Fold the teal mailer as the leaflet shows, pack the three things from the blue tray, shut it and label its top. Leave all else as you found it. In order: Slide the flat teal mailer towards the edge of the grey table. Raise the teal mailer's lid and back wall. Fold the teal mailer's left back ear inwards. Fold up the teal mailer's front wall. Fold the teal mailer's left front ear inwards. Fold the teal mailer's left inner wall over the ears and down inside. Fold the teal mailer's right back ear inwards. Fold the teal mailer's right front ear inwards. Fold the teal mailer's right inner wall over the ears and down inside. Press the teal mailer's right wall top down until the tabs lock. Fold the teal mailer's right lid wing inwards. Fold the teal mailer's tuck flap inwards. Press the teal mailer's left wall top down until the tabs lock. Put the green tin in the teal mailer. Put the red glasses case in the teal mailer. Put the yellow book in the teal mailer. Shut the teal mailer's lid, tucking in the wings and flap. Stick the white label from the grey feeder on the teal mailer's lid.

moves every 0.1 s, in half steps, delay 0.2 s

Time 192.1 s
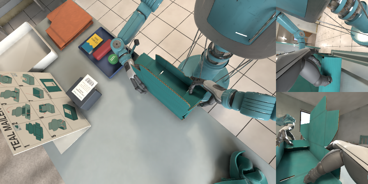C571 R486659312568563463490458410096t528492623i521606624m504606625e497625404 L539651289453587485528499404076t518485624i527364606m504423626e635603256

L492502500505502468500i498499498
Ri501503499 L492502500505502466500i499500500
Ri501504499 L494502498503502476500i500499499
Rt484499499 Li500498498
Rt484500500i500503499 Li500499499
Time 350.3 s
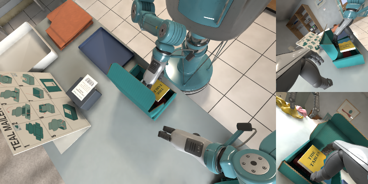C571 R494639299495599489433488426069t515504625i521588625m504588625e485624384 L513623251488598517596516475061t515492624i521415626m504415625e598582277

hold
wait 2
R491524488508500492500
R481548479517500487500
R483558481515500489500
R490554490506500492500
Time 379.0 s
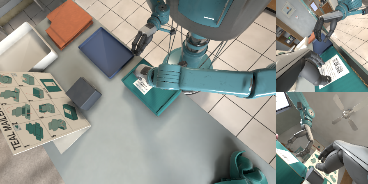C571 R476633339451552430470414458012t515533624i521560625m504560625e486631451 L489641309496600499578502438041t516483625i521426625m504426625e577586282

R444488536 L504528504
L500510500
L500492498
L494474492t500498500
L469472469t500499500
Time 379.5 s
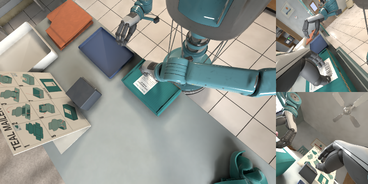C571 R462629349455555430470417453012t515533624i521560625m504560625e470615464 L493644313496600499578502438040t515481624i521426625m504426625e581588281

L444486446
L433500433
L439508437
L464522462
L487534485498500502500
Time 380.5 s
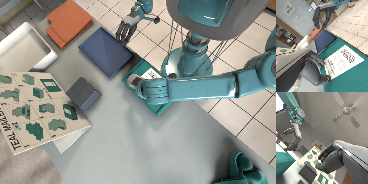C571 R462629349454555430470417454012t515533624i521560625m504560625e470616464 L479644299496600498578502438040t516481624i521426625m504426625e568588287

hold
Lt497500501
hold
R496502498 Li501499500
hold
Lt497500500
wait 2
R494494504t500494500i500506500m500506500 L506480492t496505500i499495500m500495500e511484488
R488488509t500489500i500511500m500511500 L517446483t496506500
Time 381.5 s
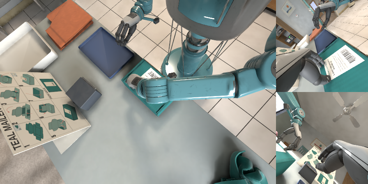C571 R462630349454555430470417454012t515533624i521560625m504560625e470616464 L479644299496600498578502438040t516481624i522425625m504426625e568588287

R487484513t500484500i500516501m500515500 L540434460t500505500
R487486515t500486500i500514500m500514500 L569454439t502502500i500499500
R487486513 L580466421
R487486511 L582474419e569482473
R485486513i500501500 L582474421t501500500
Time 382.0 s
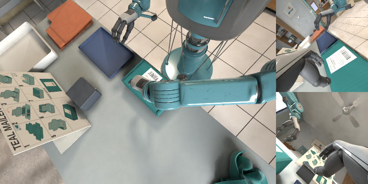C571 R459627351454555430470417453042t515519624i521576626m504575625e467611466 L487633291496600498578502438050t514486625i521421625m504421625e576583281

R485486513 L582474421
R487486513 L582474419
R487488511 L577478425
R492492508 L548486452
hold
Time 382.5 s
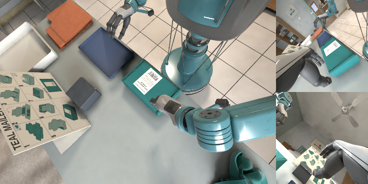C571 R456623355455555430470417453050t515514624i521579625m504580625e463605469 L508626269495600499578503438050t515486625i521421625m504421625e594579276

L500500500
hold
L500500500
hold
hold
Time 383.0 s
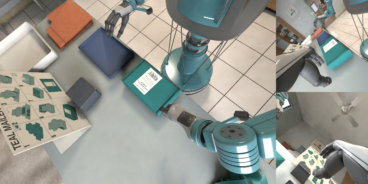C571 R455622356454555430470417453050t515514624i521579625m504580625e462603470 L514624263495600499578503438050t515486625i521421625m504421625e597578276

hold
R502500500
hold
hold
hold
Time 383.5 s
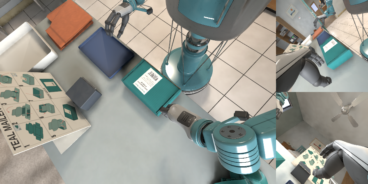C571 R455622356454555430470417453050t515514624i521579625m504580625e462603470 L514624263496600499578503438050t515486625i521421625m504421625e597578276

hold
hold
hold
hold
hold
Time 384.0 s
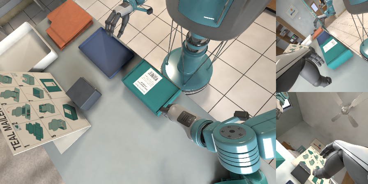C571 R455622356454555430470417453050t515514624i521579625m504580625e462603470 L514624263496600499578503438050t515486625i521421625m504421625e597578276

done
